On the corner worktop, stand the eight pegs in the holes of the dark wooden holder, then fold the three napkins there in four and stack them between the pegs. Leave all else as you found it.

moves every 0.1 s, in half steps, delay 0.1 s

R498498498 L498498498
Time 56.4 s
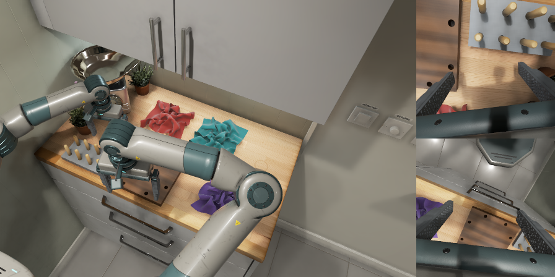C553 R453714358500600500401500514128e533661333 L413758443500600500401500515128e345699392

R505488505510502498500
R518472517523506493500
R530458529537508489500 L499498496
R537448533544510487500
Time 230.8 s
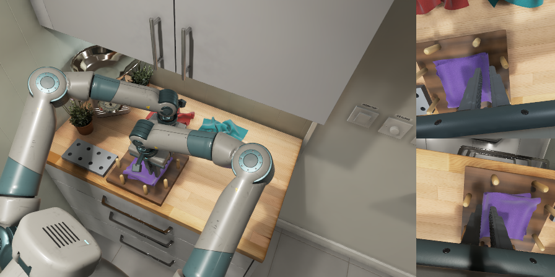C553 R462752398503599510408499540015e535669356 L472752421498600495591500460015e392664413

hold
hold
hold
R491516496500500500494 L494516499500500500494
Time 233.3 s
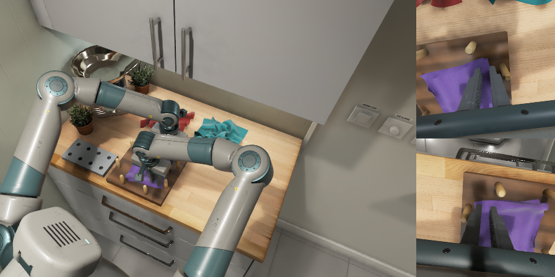C553 R462763396504600508409500541016e535674358 L473763421498600495591500460016e394669415

R500434498 L498434498
R500444498 L500444498
R500464498 L500462498
R500478498502500498500 L500480498
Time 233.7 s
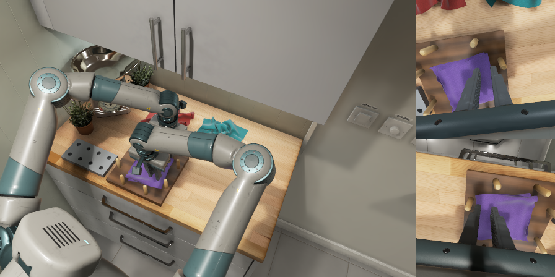C553 R462753396504600509409500541020e535669356 L473753421498600495591500460020e392664413

hold
hold
R500498498500500500500 L500498498
hold
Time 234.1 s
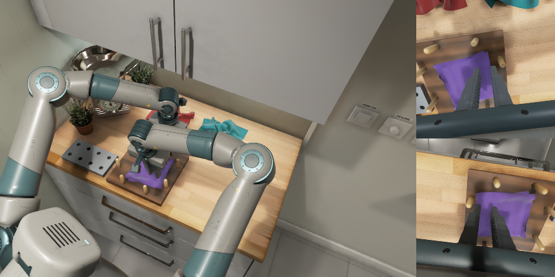C553 R462750396505599510409500541020e535667355 L473750421498600495591499460020e392663413

R509500492
R525500483498502502500
R551500470498506502503e550504472
R577500456496510503500e572500453
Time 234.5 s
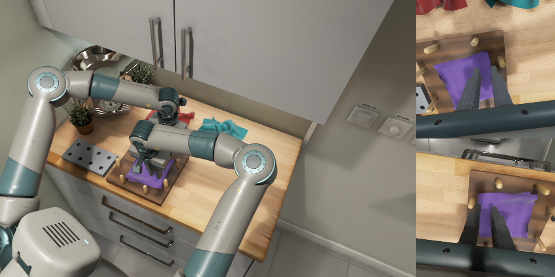C553 R464750395504599509409500541020e536667354 L473750421498600495591499460020e392663413

R597500446494512503505
R612500437493512504500
R619500434493514504500
R623500431493514504500e606518408
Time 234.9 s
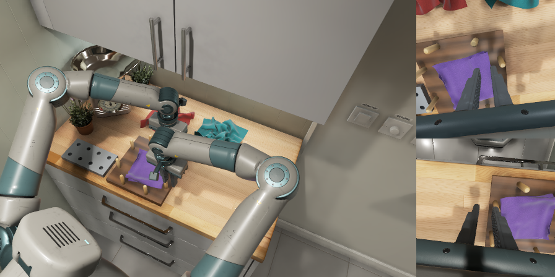C553 R479751387503600506412499547025e549668346 L473750421498600495591499460020e392663413

R624500435493516504504e601520403
R625500441493516504500e594524400
R620504456493518504500e584530408
R612508478492524502500e567528424
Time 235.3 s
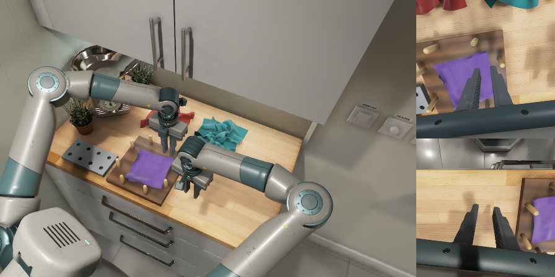C553 R499751378501600503416499554029e566670330 L473750421498600495591499460020e392663413

R597510505494532501500
R581510527496540501500
R566512544498546498500
R556512556500548498500
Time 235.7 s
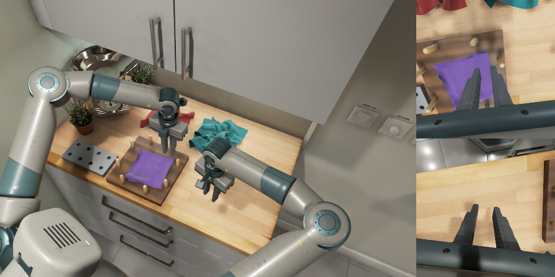C553 R514753378499600500427499568029e575675319 L473750421498600495591500460020e392664413

R550514568502550498500
R547514574502550498500
R546516581502550500500e483510536
R545516583502548500500
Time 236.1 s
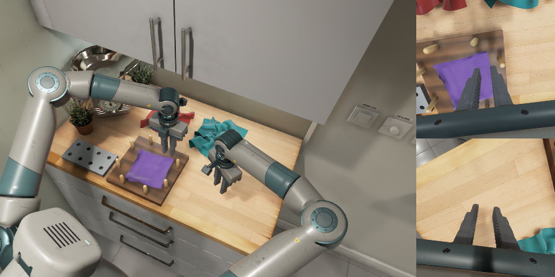C553 R523755389499600499448500585029e575677321 L473750421498600495591500460020e392663413

R543516583502548500500
R542516581502548498500
R538516580500548498500
R534516579502546498500
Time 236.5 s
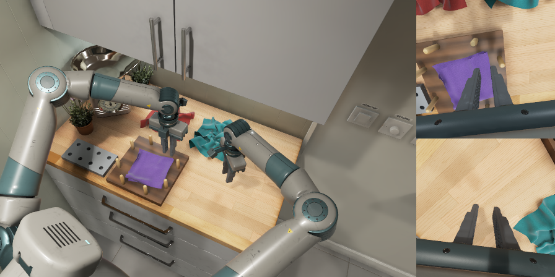C553 R530758402499600499472500596029e572679327 L473750421498600495591500460020e392663413

R526518580502544500500
R520520582502542500500
R512522583502542500500e452520565
R506524584502540498500
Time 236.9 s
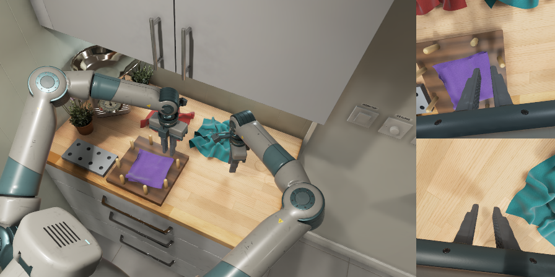C553 R535761415499600499496501600029e567682335 L473750421498600495591500460020e392663413

R500524582502536498500
R498522572502532498500
R496518554502524500500
hold
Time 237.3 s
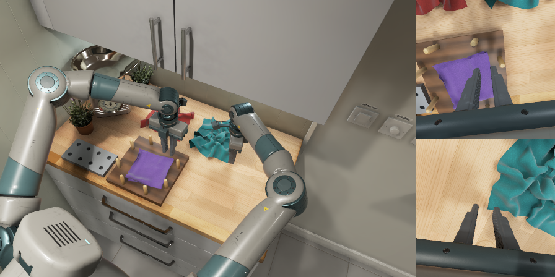C553 R535765428499600499516501599029e559685345 L473750421498600495591500460020e392663413

R498502513
hold
hold
hold
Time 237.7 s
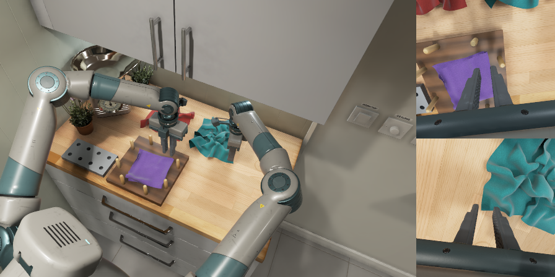C553 R535766430499600500520500598029e556687348 L473750420498600495591500460020e392663413

hold
hold
R498498498
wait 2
R498516500500502498500
R498532500
R498542500
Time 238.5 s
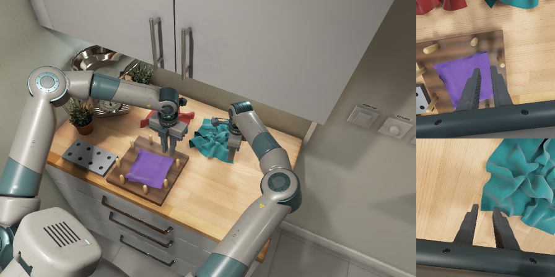C553 R535767431500600500520500598029e556687348 L473750421498600495591500460020e392663413

R500538500
R500530500
R500522498
R500518498
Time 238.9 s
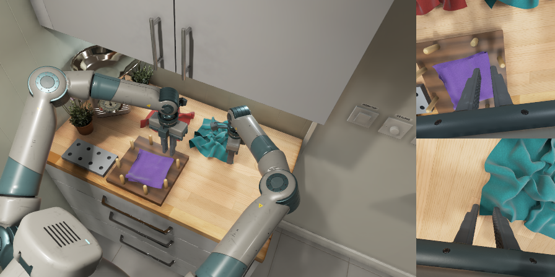C553 R535774431500600500521500598029e556690349 L473750421498600495591500460020e392663413

R500514498
R500510498
hold
hold
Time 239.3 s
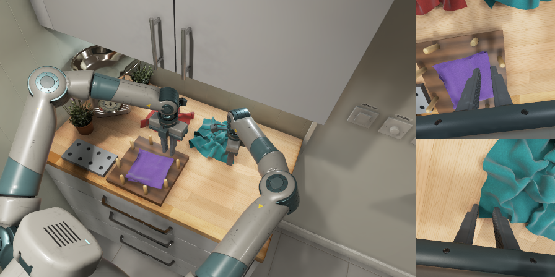C553 R535776431500600500521500598029e556692350 L473750421498600495591500460020e392663413

hold
R498502498500500500494
hold
hold
hold
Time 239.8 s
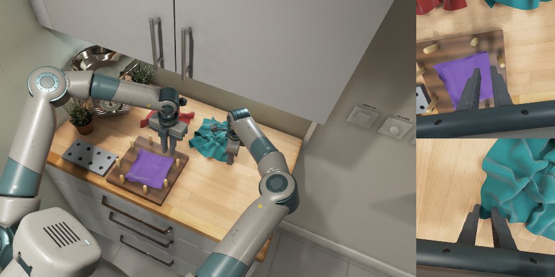C553 R535776431500600500521500598023e556692350 L473750421498600495591500460020e392663413

R499500496500500500493
hold
hold
hold
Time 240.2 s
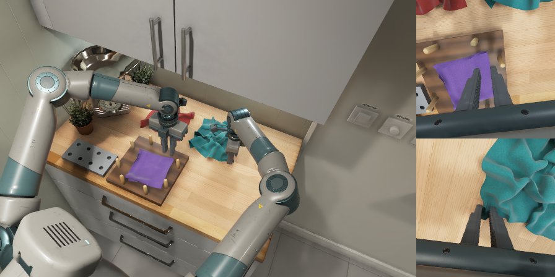C553 R535776431500600500521500598016e556692350 L473750421498600495591500460020e392663413

R498500498500500500493
hold
R498500498500500500495
hold
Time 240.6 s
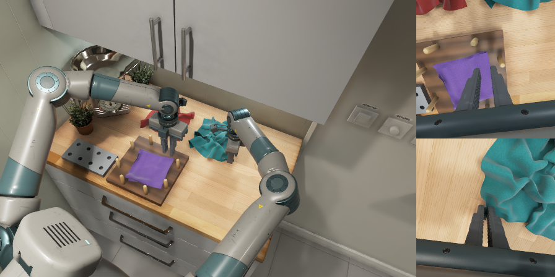C553 R535776431500600500521500598002e556692349 L473750421498600495591500460020e392663413

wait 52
R507488493
R514474489
R521460484
R527452480
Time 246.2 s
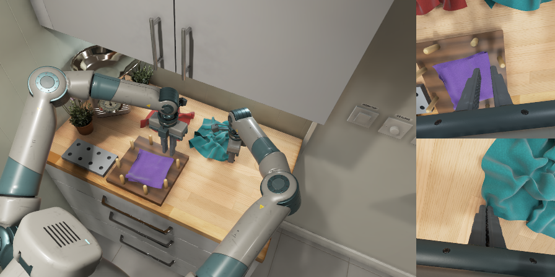C553 R536774431500600500521500598002e557691349 L473750421498600495591500460020e392663413

R534456475
R545464469498502498500
R558476462498504498500
R570484454500506500500e539490458
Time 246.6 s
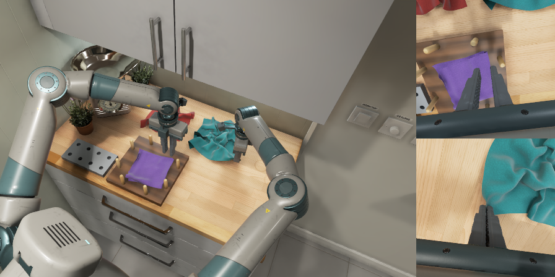C553 R542768427500600500521500598002e560688345 L473750421498600495591500460020e392663413

R579490446500506500500
R582492441500506500500
R581494437500506500500
R577494434500506500500
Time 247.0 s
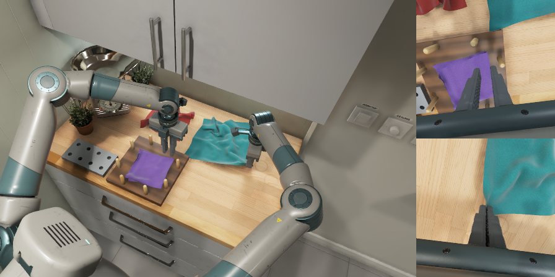C553 R555766419500600500524500597002e567686336 L473750421498600495591500460020e392663413

R567496426498508500500
R553498416498510500500
R537500407498514500500
R523500402500516500500
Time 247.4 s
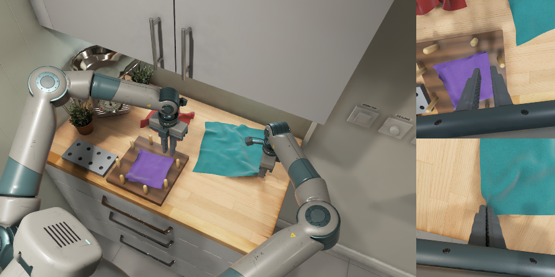C553 R565766407500600500528500596002e576686325 L473750421498600495591500460020e392663413

R509500400500516500500e539492417
R499502402500516500500
R494500416498514500500
R492500430498512500500
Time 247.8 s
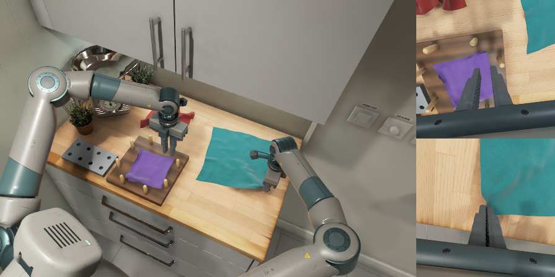C553 R567767392500600501537499593002e583685310 L473750420498600495591500460020e392664413

R493500454
hold
hold
hold
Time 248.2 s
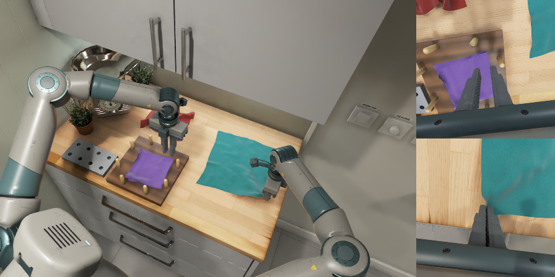C553 R567767385500600500541500591002e586685303 L473750420498600495591500460020e392664413

hold
L505498495502508500500
L512498489502516500503
L524498485502526500500
L533500481502534498500
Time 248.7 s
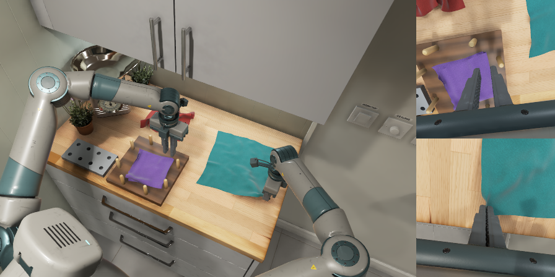C553 R567767385500600500541500591002e586685303 L474750420498600496590500457023e393664413

L540500478502540498500
L544500475502544498500e544512497
L544500475504546497500e546510495
L544500475504546497504e546510495
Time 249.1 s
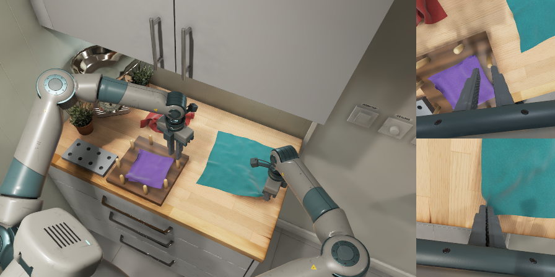C553 R567767385500600500541500591002e586685303 L480750417498600497580500440023e398665412

L544500475504546497500e544514495
L544500475502546498504e546516495
L544502477502548498500
L542504477502548498500
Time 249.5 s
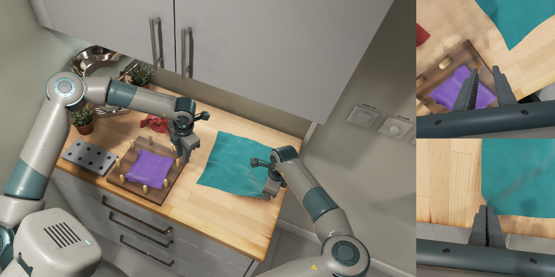C553 R567767385500600500541500591002e586685303 L487751413499600499562500422029e405666411

L540508478502546498500
L537512479502544498500
L533518481502544498500
L529522484502546498500
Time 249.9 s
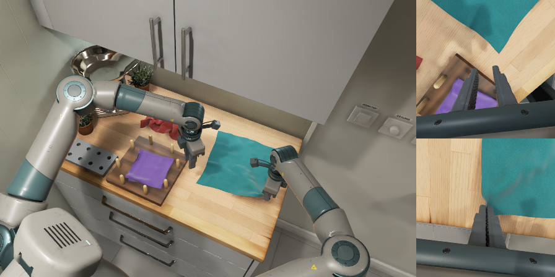C553 R567767385500600500541500591002e586685303 L494752410499600500540500408029e411669410

L526526485500546498500
L524530487500546500500
L524534487500546500500
L524536487500546500500
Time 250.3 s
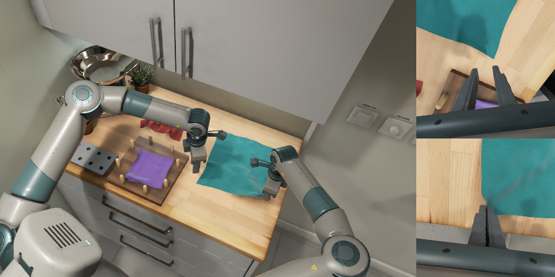C553 R567767385500600500541500591002e586685303 L499756408500600500516500401029e415673411

L522538488500546500500
L520536488500546500500
L518532488500542500500
L517526491500534498500
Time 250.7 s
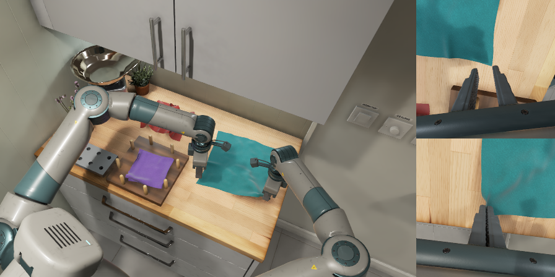C553 R567767385500600500541500591002e586685303 L503762406499600500490500400029e420679411

L509516492500522498500
L503508495
hold
hold
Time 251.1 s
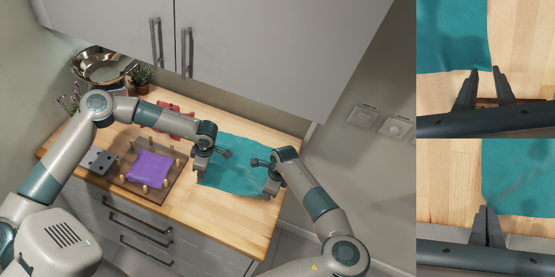C553 R567767385500600500541500591002e586685303 L506766405500600500475500403029e422682411

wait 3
L496498499
hold
hold
L496498501
hold
hold
L497516496
L497532494500502500500
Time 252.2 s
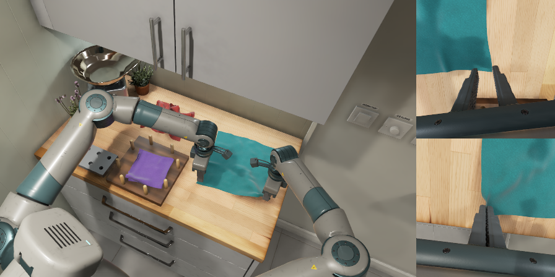C553 R567767385500600500541500591002e586685303 L505766405500600500475500403029e422682411

L497544494
L497542494
L497532496
L499524496
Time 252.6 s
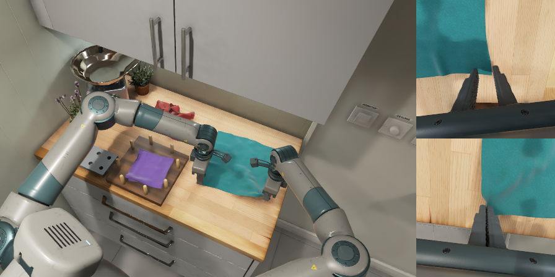C553 R567767385500600500541500591002e586685303 L505772404500600500474500403029e422685412

L497518496e508508498
L497516496
L498510498
hold
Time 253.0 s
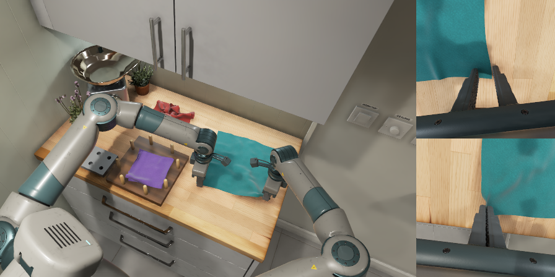C553 R567767385500600500541500591002e586685303 L505775404500600500474500403029e423687412

hold
hold
L498500498500500500495
hold
hold
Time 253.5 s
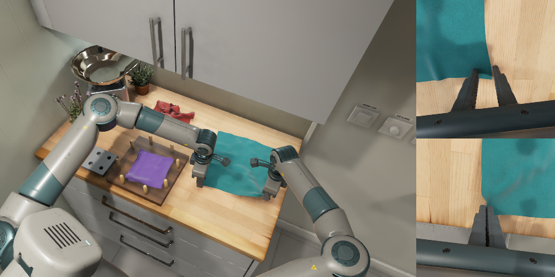C553 R567767385500600500541500591002e586685303 L505776404500600500474500403024e423687412

hold
L498500498500500500492
hold
hold
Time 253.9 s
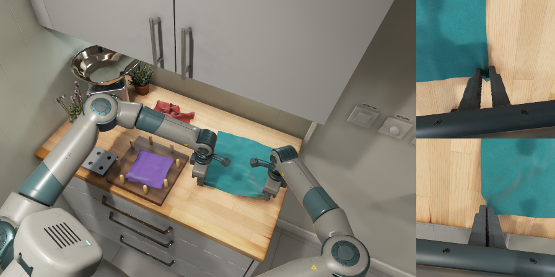C553 R567767385500600500541500591002e586685303 L506776404500600500474500403016e423687412

hold
L498500498500500500493
hold
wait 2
L496500499500500500495
